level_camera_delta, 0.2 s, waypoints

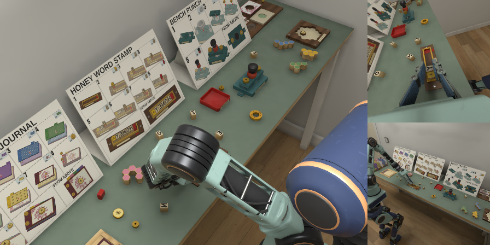R 62 1121 899, 46 62 64, 81 0 -59, 23. Base. Camera 1175, 1 72 69, 100 -1 0

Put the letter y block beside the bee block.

R500506500500500500490 B500500500
